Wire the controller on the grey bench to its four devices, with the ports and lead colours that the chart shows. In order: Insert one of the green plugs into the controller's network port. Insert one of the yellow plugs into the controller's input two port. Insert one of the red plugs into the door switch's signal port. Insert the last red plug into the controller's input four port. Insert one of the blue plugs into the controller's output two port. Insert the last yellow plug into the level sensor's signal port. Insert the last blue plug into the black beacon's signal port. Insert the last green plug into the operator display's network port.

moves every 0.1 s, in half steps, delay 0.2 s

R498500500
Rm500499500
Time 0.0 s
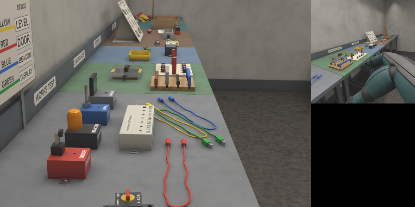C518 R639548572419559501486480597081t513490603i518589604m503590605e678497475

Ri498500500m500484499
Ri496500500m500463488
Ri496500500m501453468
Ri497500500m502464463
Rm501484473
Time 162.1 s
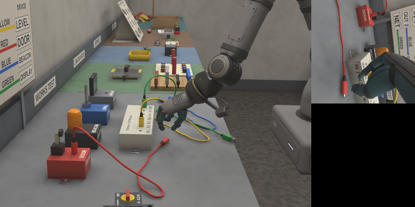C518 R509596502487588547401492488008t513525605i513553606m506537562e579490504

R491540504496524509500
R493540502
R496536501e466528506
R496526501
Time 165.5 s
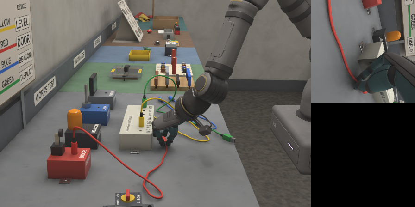C518 R507606502502589545400499506000t510531605i514544606m505536556e568497504

R501502502500508500500t504516494i503486494
R503502503500514500500t503508497i501495498m500500502
R505502503500522498500t503498499i500505499m500500505
R507502504499522498500t503495499i499508499m500500505
R505502503499520498500t502494499i499508499m500500505
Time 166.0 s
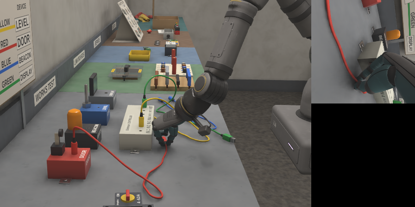C518 R508606502504589545401499511000t510531605i514546606m505536556e568497503

R505500503499514498500t501495500i499507500m500500502
Rt501496500i499506500m500500502
R502500500500504500500
Rt500503500i500498500
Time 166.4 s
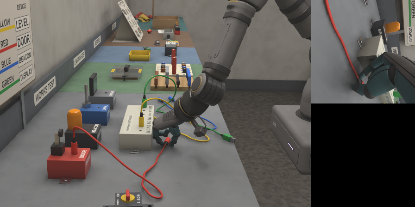C518 R509606503510589544402500522007t513526604i513553605m505536562e567498503

R500500500500502500500t500509498i501492498m500500498
Rt501514497i502487497m500500497
Rt501510497i501491497
Rt501504499i501496499m500500497
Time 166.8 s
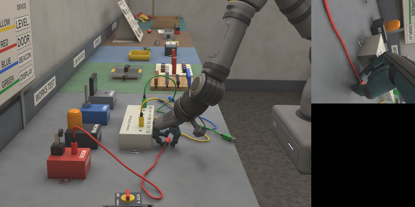C518 R509606503511589544403500523001t513530603i513551604m505536561e567498503

hold
Rm500500497
Rt500504499i500496499
Rt500505499i500495499m500500497
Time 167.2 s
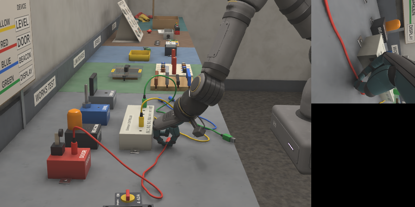C518 R509606502511589544403500523000t513532603i514549604m506536558e567498503

hold
Rt501506498i501494498m500500498
Rt501507498i501493498m500501498
hold
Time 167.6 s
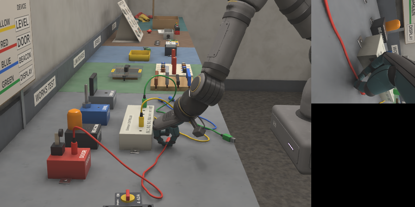C518 R509606502511589544403500523000t513532603i514548604m506536555e567498503

Ri501493498
Rt501508497i501492497m500501499
hold
Ri502491497
R501502504t501509497
hold
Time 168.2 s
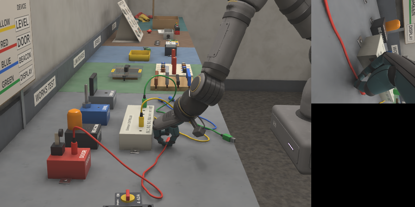C518 R509606502511589544403500523000t513533603i514548604m506538553e567498503

Ri501491497
hold
R500502502
hold
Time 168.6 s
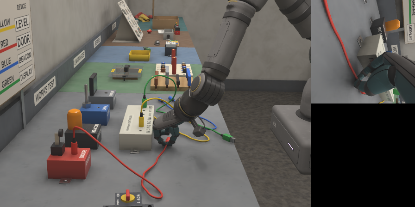C518 R509606503511589544403500523000t513533603i514548604m506538553e567498503

R500498502
R498478500
R497452495500500502500
R492418490499498512500
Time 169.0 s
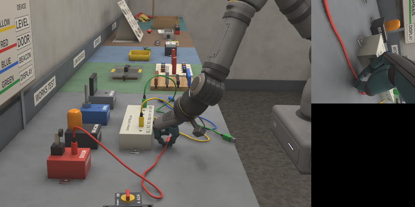C518 R509606503511589544403500523000t513533603i514548604m506538553e568498503

R489396487498496526500
R484390488493496544500
R480396489486496556500
R475406492474498562500
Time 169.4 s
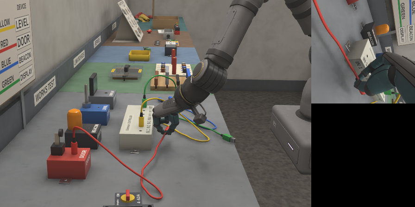C518 R507593501502590543403492522000t513533603i514548605m506538553e578490502

R469412492465498559500
R464420497454500552500
R458424502449500547500
R455432516444502544500
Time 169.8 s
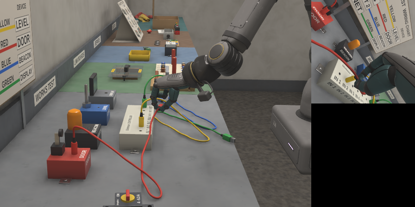C518 R502577499470591530410463524000t513533603i514548605m506538553e590485502

R456438528441504539500
R457450547437506536500
R462462561436508534500
R467478576435508531500
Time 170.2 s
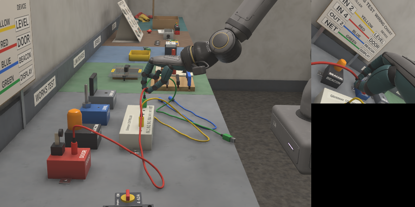C518 R494565500448586502422452539000t513533603i514548604m506538553e594483504

R473494584435506529500
R480514590434504525500
R489534588432502518500
R502558577430500509500e458536586
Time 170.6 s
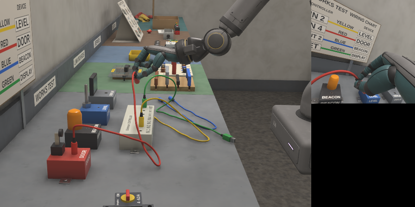C518 R488561512433571476432457560000t512533603i514548604m506538553e591485510

R513574563430496499500
R521584547434494490500
R524584535444494484500
R523576524462494486500
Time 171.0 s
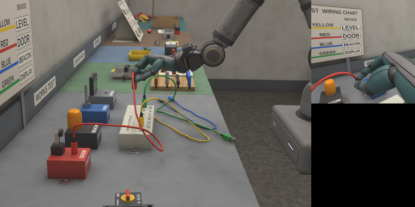C518 R489570524430553451434480572000t512533603i514548604m506538553e584491525

R518562519
R512538511t503509497
hold
R502504500
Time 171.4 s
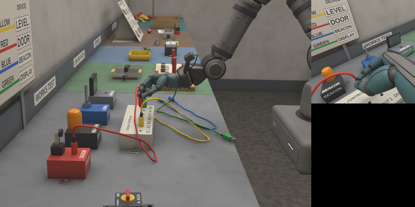C518 R492582528435545438431500572000t512533603i514548604m506538553e581497534

hold
hold
hold
hold
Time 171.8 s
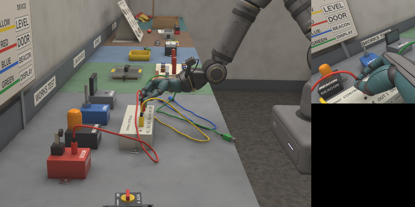C518 R493584528435545438431500572000t513533603i514548604m506538553e581498534

hold
R498498500
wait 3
R500504500491500504500
R500510498484500506500
R500512498480500507500
R500510498482500508500
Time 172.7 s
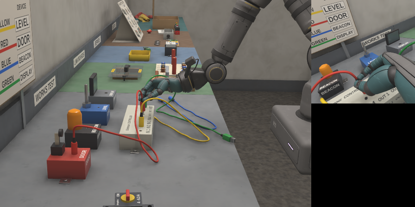C518 R493584528435543437431501572000t513533603i514548604m506538553e581499536

R500506500486500505500
R500504500
hold
hold
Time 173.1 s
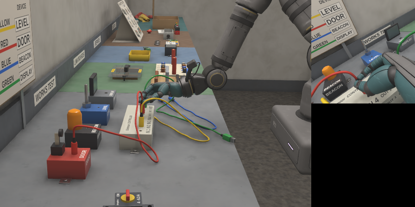C518 R493585527434534434431505572000t513533603i514548604m506538553e580502539

hold
R500504502
R500510502
R500514502
R500514502
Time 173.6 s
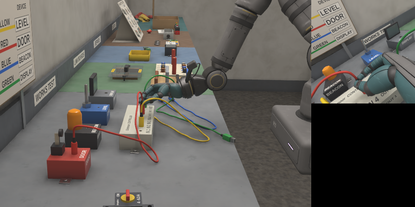C518 R493586527434534433431505572000t513533603i514548604m506538553e580502539

hold
hold
hold
R500504498t502511496i502488495
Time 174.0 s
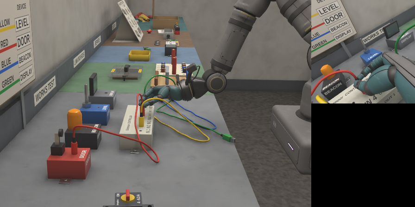C518 R493587528433534433431505572000t514533604i514548604m506538553e579504540

R500508498t502515494i502485493
R502510499i502484493
R502512500t501516494i503486494
R502512500
R500512498
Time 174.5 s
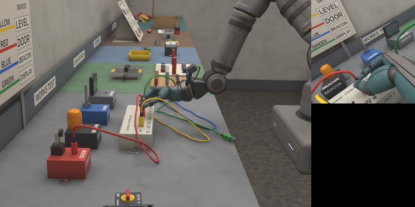C518 R493588528433534433431505572000t514533604i514547604m506538553e579504541

Rt500511495i500489495
Rt498505498i498494498m500499501
R500508500t498502499i498497499m500499503
hold
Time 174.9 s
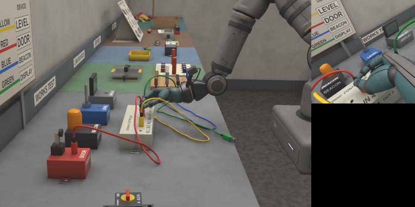C518 R493589528433533433431505572000t516535603i516547604m506538553e578505541

Rm500500503
hold
R499504498503500497500m500500502
R497502495506500493500t497503499
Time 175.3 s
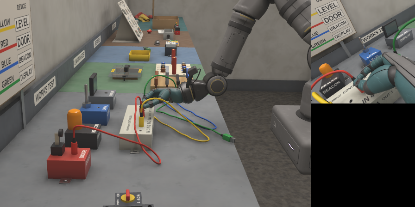C518 R493589528433533434431505572000t516534603i515547604m506537556e578505541

R497502495511500488500
R497500495515500483500
R497500495519500480500
R495500495522500477500
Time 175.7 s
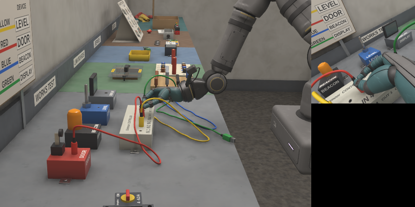C518 R493589528435540435431505572000t516534603i514546604m506537557e579503539

R495500495522500477500
R495500495523500475500
R495500495522500477500
R495502495520500478500
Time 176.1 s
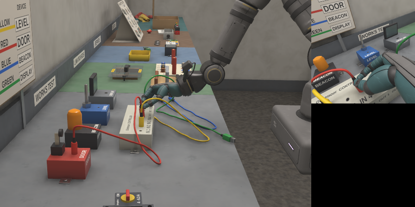C518 R493589528441555441432505573000t515534603i514546604m506537558e580497532

R495502495514500485500
R497504495509500490500
hold
hold
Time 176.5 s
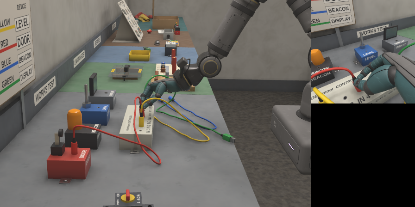C518 R493589528446566447433504574000t515534603i514546604m506537558e581494527

hold
R499506498
R498508500
R500508500
hold
R502508500
R501508502
hold
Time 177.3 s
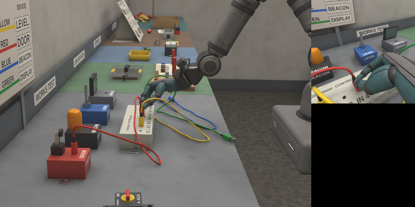C518 R493589528447566448433504574000t515535603i514546604m506537558e581494527

hold
hold
hold
R499498498
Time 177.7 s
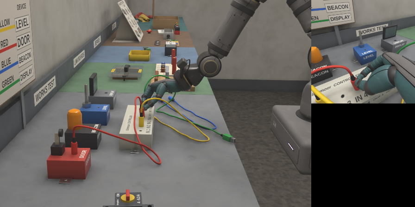C518 R494590528447567448433504574000t513535603i514546604m506537558e581494528

R497494497
R497492495
R495492495
R495494495
R495496497
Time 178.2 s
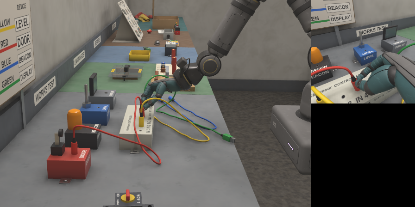C518 R494589528447567448433504574000t512535603i514546604m506537558e581494527

R495498497
R495502497
R497506497
R497508497
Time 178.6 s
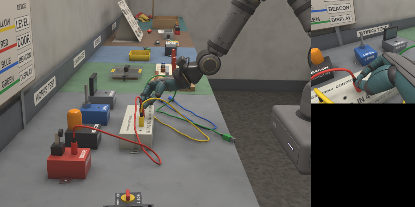C518 R493588527447567448433504574000t512535603i514546604m506537558e581494527

R499508498
hold
hold
R497506497m500500501
R495506495t500499500i500499500m500499502
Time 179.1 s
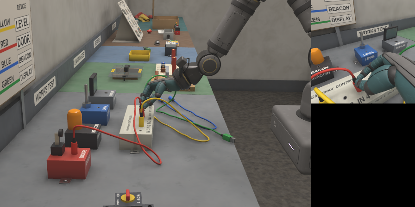C518 R493588527447567448433504574000t513535603i514546604m506537558e581494527

R494504492t500495501i499503500m500499503
R490504489t500492502i499505501m500500504
R490502489t500492502i499506501
R490502489t500493502i499505502
Rt500495501i499503501
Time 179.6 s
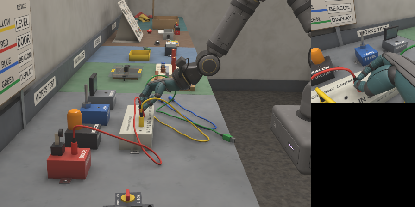C518 R492589526447567448433504574002t513529604i513551605m506537562e580494526

Rt499499500
Rt500501500i500499500
hold
hold
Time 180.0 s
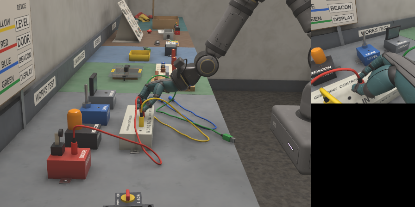C518 R492589526447567448432504574006t513526605i513553606m506537562e580494526

R500496502
R500494502
R501492502
R501494502
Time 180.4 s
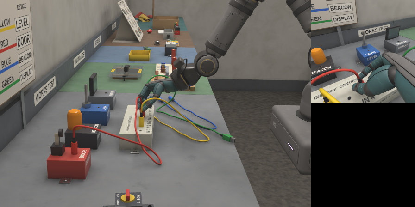C518 R492588526447567448432504574005t513527605i513552606m506537562e580494526

R501496502
hold
hold
Rt500504500i501495500
R500500502t500507500i501493500
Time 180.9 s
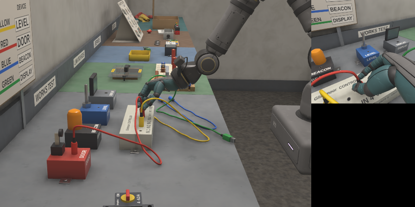C518 R492588526447567448433504574005t513527605i513552606m506537562e581493526

Ri501493499
Rt500505499i501493499
Rt500506498i501494498
Rt501511496i502490496m500500497
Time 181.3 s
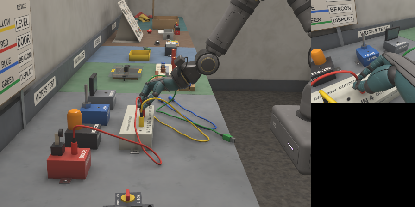C518 R492588526447567448432504574000t513531605i514547606m506537562e581494526

Rt501514494i502487494
hold
Rt501514495i501487495m500500497
Ri502486494
Rm500500497
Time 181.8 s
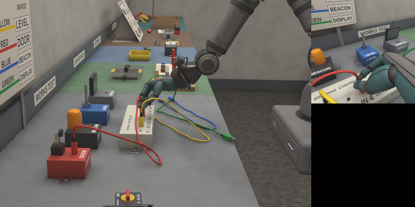C518 R492588526447567448432504574000t513532604i514546605m506537559e581494526

Rt501511496i502488496m500500497
Rt500504498i500497499
Rt500503499i500498499m500500498
Rt501503499
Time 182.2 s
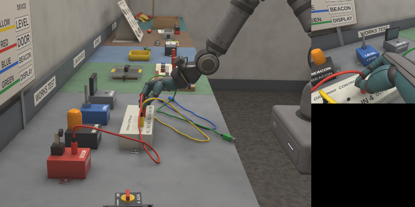C518 R492588526447567448432504574000t513535604i514542604m506537556e581494526

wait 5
Rt500503499i500498499m500500501
Rt500497500i499504500m500500502
Rt500491501i499510501m500500506
Rt500490501i498511501m500500504
Ri499508501m499500504
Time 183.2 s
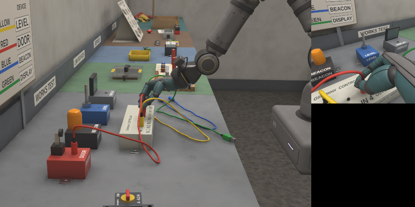C518 R492588526447567448433504574000t512532604i514546604m506537557e581494526

hold
Rm500500502
Ri500501500
Rm500500501
Rm500500501
hold
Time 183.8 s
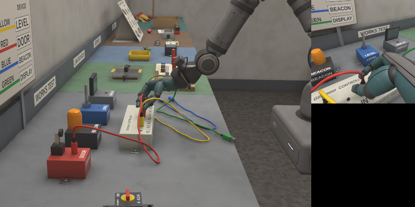C518 R492588526447567448432504574009t513524605i513554605m505537562e581494526

hold
R503500503497500503500
R507502506492500506500
R510504511489500512500
R511504513486500513500
R510504509486500513500
hold
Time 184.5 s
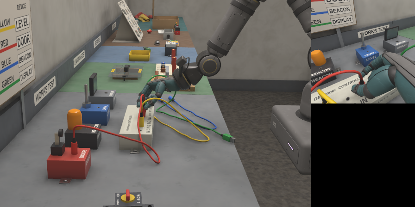C518 R493588527444562445432504573009t513524605i513555605m505537562e581495529

R501500502
hold
hold
hold
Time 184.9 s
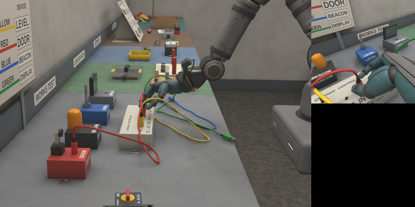C518 R494588528442557442432505573009t513524605i513555605m505537562e581496531

R500500500505500505500t500504500i500497500
R500498500510500511500t500506500i500495500
R500498500510500509500
R500498500507500506500t500505500i501495500
Rt500505500i501495500
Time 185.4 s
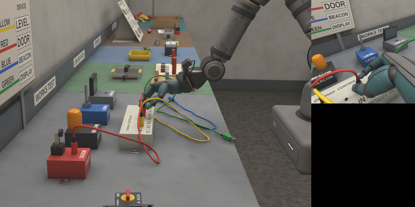C518 R494588528440557444432500573003t513528605i513551605m505537562e580496531

Rt500505500i501495500
Rt500503499i500497499
Rt501507497i501493497m500500498
Rt501509496i501492496m500500497
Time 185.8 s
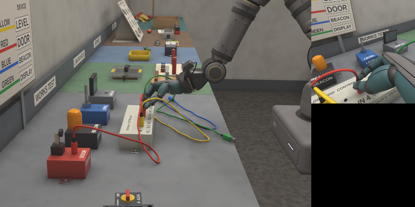C518 R494588528439557445432498573000t513531605i514548606m505537562e580496531

hold
Rt500508498i501493498m500500497
Rt500505499i501495499
Ri501496499m500500497
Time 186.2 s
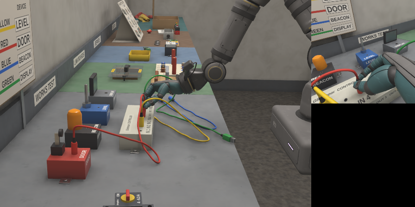C518 R494588528439557445432498573000t513532604i513548605m505537559e580496531

hold
Rm500500499
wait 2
R496502501t500506498i500494498
R494502499
R494504499t501507498i501494498
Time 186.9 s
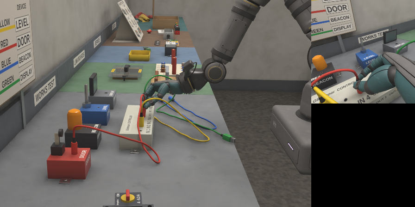C518 R494588528439557445432498573000t513531605i514548605m506537556e580496531

R494504499i501493498m500500499
R496508499t500508497i501492497
R496510499t500510497i502491497m500500498
Rt500511496i502490496m500500498
